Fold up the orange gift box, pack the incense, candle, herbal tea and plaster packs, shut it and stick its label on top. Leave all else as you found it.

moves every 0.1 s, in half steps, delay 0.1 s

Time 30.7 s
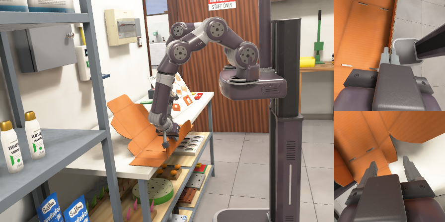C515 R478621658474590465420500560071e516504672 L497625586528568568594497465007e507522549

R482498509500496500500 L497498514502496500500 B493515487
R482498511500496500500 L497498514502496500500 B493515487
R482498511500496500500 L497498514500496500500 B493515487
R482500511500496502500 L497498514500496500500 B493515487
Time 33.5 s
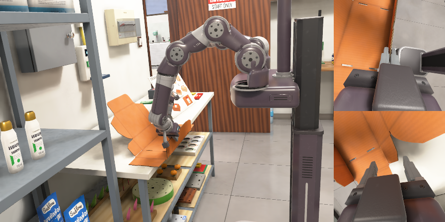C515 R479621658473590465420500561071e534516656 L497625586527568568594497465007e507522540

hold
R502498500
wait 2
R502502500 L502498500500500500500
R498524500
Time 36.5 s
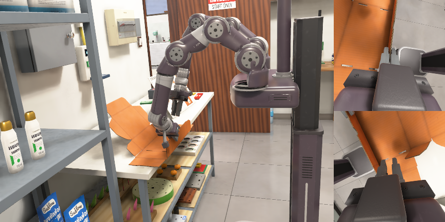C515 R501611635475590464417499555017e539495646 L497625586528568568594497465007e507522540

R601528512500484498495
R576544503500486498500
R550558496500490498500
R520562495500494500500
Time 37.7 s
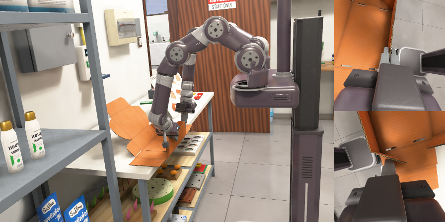C515 R506631637481590461410500543000e535512651 L497625586527568568594497466007e507522540

R486498447
R498498450
R506498454
R508498460
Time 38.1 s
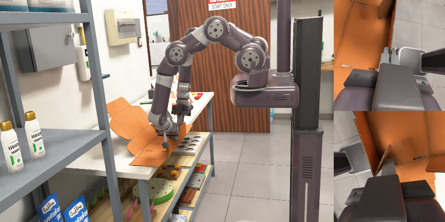C515 R502631626481590461410500544000e532512642 L497625586527568568594497465007e507522540

R509498468
R501488488
R494478508500500500500
R491474518
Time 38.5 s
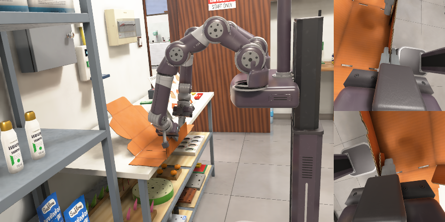C515 R502630620481590461410499544000e531511638 L497625586528568568593497464007e507522540

R493472518500500500540
R499466516500500500540
R503460518500502500540
R505460520500510500529
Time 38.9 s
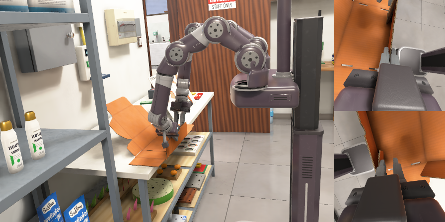C515 R501623624480590461410499544037e533505640 L497625586528568568593497464007e507522540

R503458520500522498500
R497464522500540492500
R487470527499558486500
R475476531497564486500
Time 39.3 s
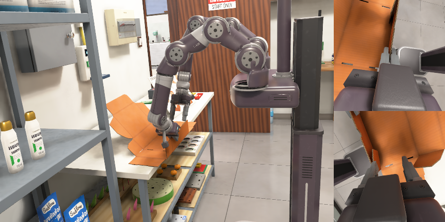C515 R500615629475591466420501560066e537497641 L497625586529568568593497463007e506522540

R466480536496566490500
R458484538496568492500
R454488538494568494500
R452490538494566498500
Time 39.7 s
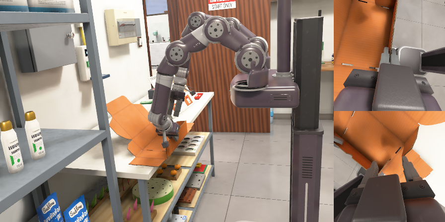C515 R493611636469592477459509591066e537494640 L497625586528569567593497465007e507522541

R456492536492564500500
R463492530492554500500
R475492521496538502500
R486494511498520502500
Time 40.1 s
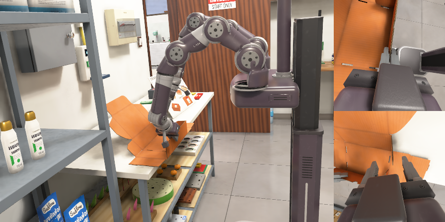C515 R483609644462592488505515599066e535494640 L497625586528569567593497464007e507522541

hold
hold
hold
R490518500498498496500 L502498500500500498500
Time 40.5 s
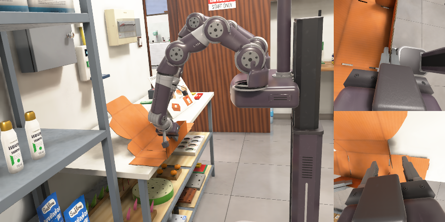C515 R481609645460591490514517598066e535495640 L497625586528569567593497464007e507522541

R478538503496496492489 L500498500500500496500
R474548503496498492500 L498500500498500494500
R476548501496498496477 L498498500498500492500
R482544497 L500498502500500492500
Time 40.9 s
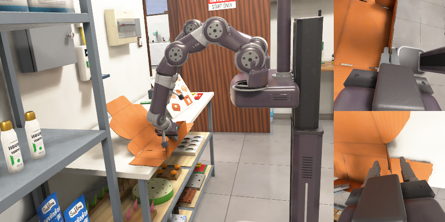C515 R476617646465593487513519597043e531502642 L496625586530569566593494464007e506522541

R488538495 L500498500500500494500
R494522494
L502500500
hold
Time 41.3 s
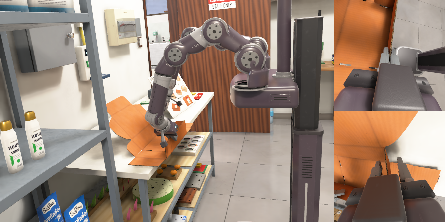C515 R473624645465593486512519597043e528511642 L496625586532568566593491464007e505522541

R502498500500500500460
R502498500500500500460 L502498500
R502498500500500500475
hold
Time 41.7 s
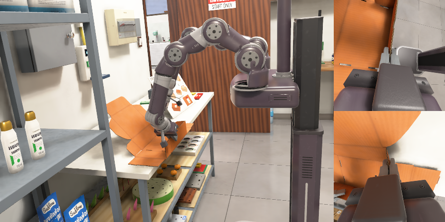C515 R473624645466593486512520597007e528511642 L496625586532569566593491464007e505522541

hold
hold
R502496500502502502500
R504496498505500512500 L504498500500498496500
R510496496507498520500 L506498498
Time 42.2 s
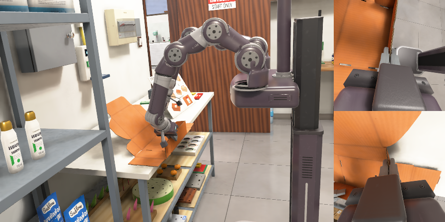C515 R473624645465593486512520597007e528511641 L496625586532568566593491464007e505522541

R518496495507496524500 L510498498500498498500
R522496495509496528500 L510500498
R522496493511494532500 L508500500500496498500
R524498491511494532500 L510500500
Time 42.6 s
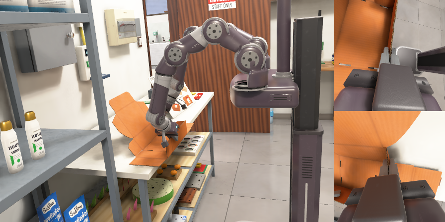C515 R476623644449585490507516598007e532510641 L497625586532568566593491465007e506522541

R524500491511494534500 L508498498
R524502491511492534500 L508500500500496500500
R524504493511494534500 L508500500
R524504491511496534500 L508498500502496498500
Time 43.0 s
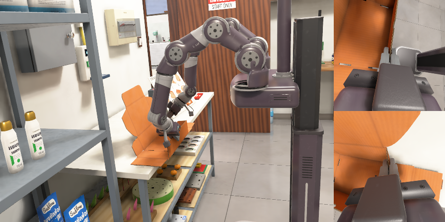C515 R480623642428570494500508600007e537516640 L499625586531569566594491466007e506521541

R520504491511496528500 L508498500
R516504493509496520500
R510502494505498512500 L504500500500496498500
R506500496502498506500 L502498502
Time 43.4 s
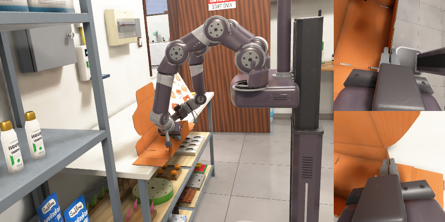C515 R484624641415553498497500600007e538525641 L500625585530569566594491466007e507521541

hold
hold
hold
R502508496502498502508
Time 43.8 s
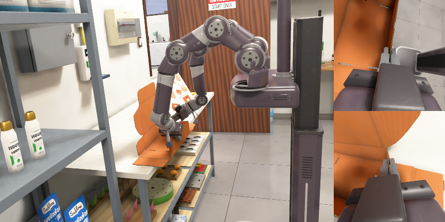C515 R484624641414552498497500600007e538526641 L501626585530569566594491467007e507521541

R502514496
R504516496504498504508
R502514498504500504508
R504516496
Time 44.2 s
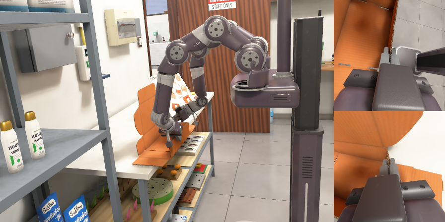C515 R484626641414551497497500600008e538527641 L501626585530569566594491467007e507521541

hold
hold
L498496502502496496500
R502514496504498504507
R504514496504498502500
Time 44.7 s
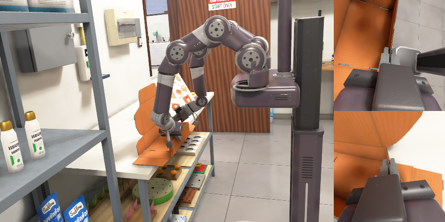C515 R484626641415552497497500600008e538528642 L501625585530569566594491467007e507521541

R506516496504498500500
R508518496504498498500
R508518494504498498500
R510518494504498498500
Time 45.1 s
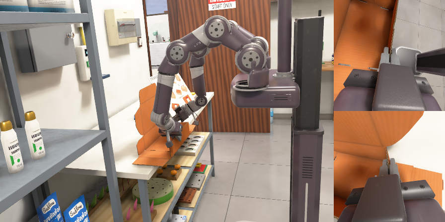C515 R484627641416554497497500600008e538527641 L501625585530569566594491467007e507521541

R510518494504498498500
hold
hold
hold
L502498500500500500500
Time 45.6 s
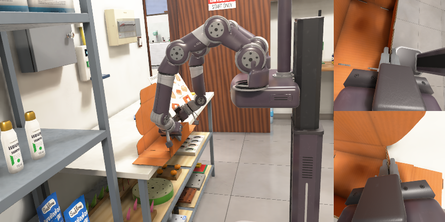C515 R485627641418557497497500600007e538526641 L501625585530569566594491467007e507521541

hold
hold
hold
R510514494504500504490 L500498500500498498530
hold
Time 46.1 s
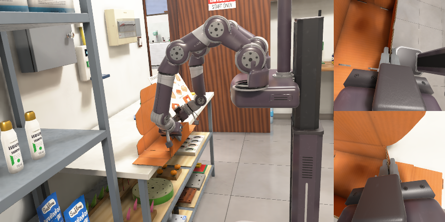C515 R485627641418557497497501600007e538526641 L501625585530569566594492466007e507521541

hold
hold
L500492494500498498500
L493474474
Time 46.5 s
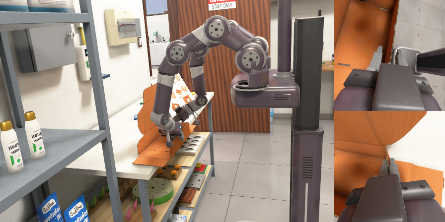C515 R485627641417556497497500600007e538526641 L501625585530569566594491467037e507521541

L488458452496498502500
L495456430486498509500
L506466416475496515483
L516484409463494524500
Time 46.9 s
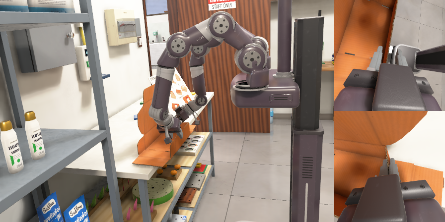C515 R485627641417556497497500600007e538526641 L499619578528570565595491469037e508512535

L520508417459496524478
L513536439471498515500
L499556466484500509500
L482560491
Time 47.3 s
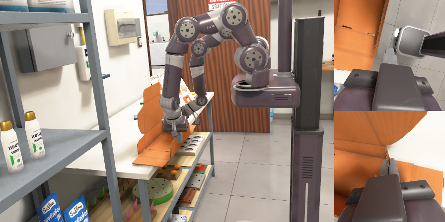C515 R485627641417556498497500600007e538526641 L502618559513588547597500474000e515503530

L466548511
L451524524
L443504533
L446492540
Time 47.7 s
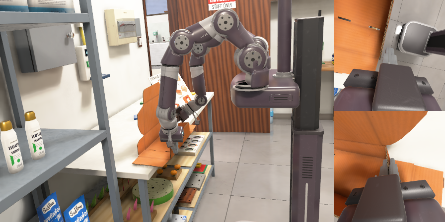C515 R485627641418557497497500600007e538526641 L495630559511590543597500474000e509512532

L458488550
R502514496 L475490559
Re496520498 L495492562e512502540
L515496559
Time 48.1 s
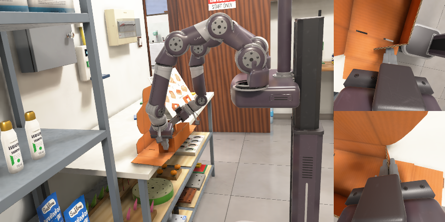C515 R485628641418557498498500600007e538526641 L486628570511590542596500474000e506513540

R502514496504498504500 L528500551
L532502541
L533504533
L531504525
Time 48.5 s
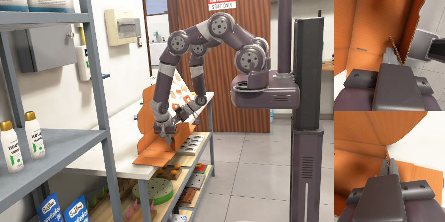C515 R485628641418557497497500600007e538526641 L489628580511590542597501474000e510513547

L519496515
L498480502
L480458491
L475440481
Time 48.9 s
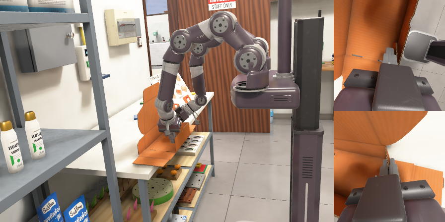C515 R485628641418557497496500600007e538526641 L494627584511590542597501474000e512511550

L469434471500498500500
L454442462500494498500
L434464457500492498527
L414494454500488500500
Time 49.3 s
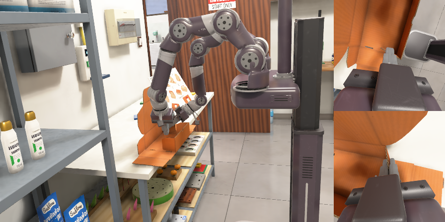C515 R485627641418557497497500600007e538526641 L486614578510590543597501476000e511501544

L402518460500486500540
L407534472500484500534
L419548486498484500530
L438558503498486502500
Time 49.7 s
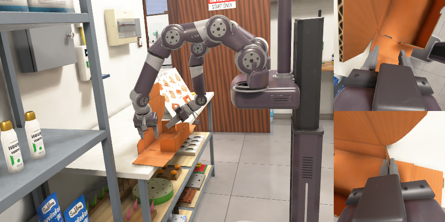C515 R485628641418557497496500600007e538526641 L466616570506589544599500486061e502508538

L469560513500490502500
L513546513
L546528506500498502488
L562512501
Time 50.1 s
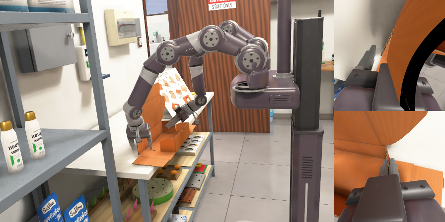C515 R485628641418557497496500600007e538526641 L460628571504590544600499492070e498521539

L564504507500500502492
R504514498 L559502525
L550500544
L535500557
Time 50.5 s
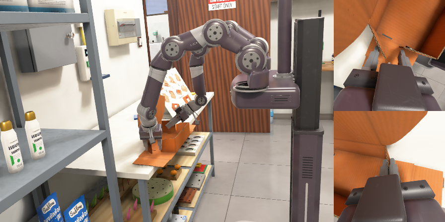C515 R485627641418557497496500600007e538526641 L473630573502590544600501493051e503517541

L525500559500500498508
L516498553
L512498546500500500535
L510498540
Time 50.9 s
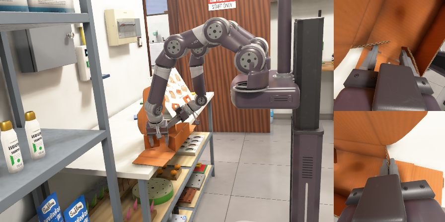C515 R485628641418557497497500600007e538526641 L478630584502590544600500494059e506516549

L505498530
L503498516
L500498504502502500500
hold
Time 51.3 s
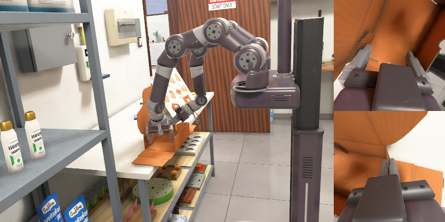C515 R485628641418557498497500600007e538526641 L480630591502590543600501494094e507516554

hold
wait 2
L500500500
hold
hold
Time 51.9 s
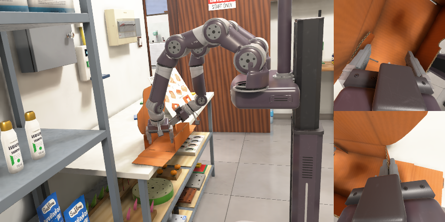C515 R485627641418557498497500600007e538526641 L480630591503590544600500493094e507516553

L500478490500500500460
L499454478500500500490
L499438470500500500490
L500434462502498500468
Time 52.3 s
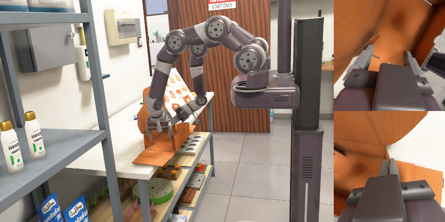C515 R485627641418557497497500600007e538526641 L480623588503590544600500493084e508512551

L504448450508486502500
L511472435516476503460
L520500417520470505460
L524522405522466507478
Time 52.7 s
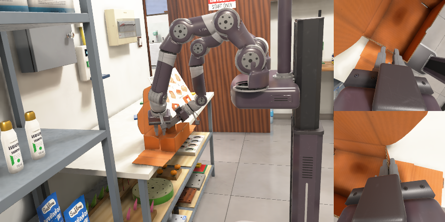C515 R485628641418557497497500600007e538526641 L481614576494585552600503506012e512502541

L526530401524464507500
L528532403522464507500
L528536401522464507500
L526540405524464507500
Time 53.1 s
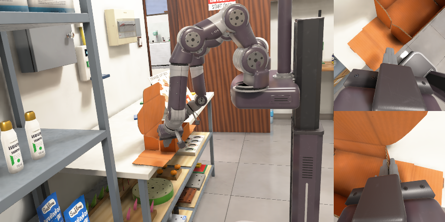C515 R485627641418557497497500600007e538526641 L487621554474574562594505534000e517510523

L519550425522464507500
L508558452520466505500
L497564482516474503500
L492562504510482504500
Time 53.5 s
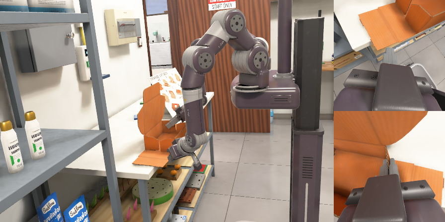C515 R485627641418557497496500600007e538526641 L489632540454561565582501557000e521526505

L494540508504490502500
hold
hold
hold
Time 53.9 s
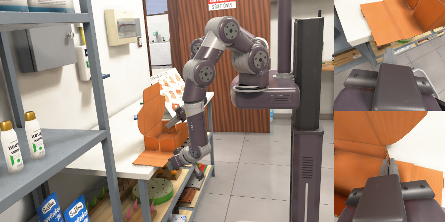C515 R485627641418557497497500600007e538526641 L488639541450558564579500562000e521537505

hold
hold
L500500504
hold
hold
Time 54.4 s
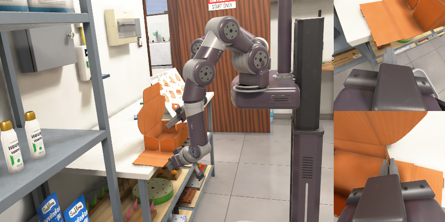C515 R485627641418557497497500600007e538526641 L488639541450559564579500562000e521537505

hold
L489512515
L479524529
L477528531
L479526529
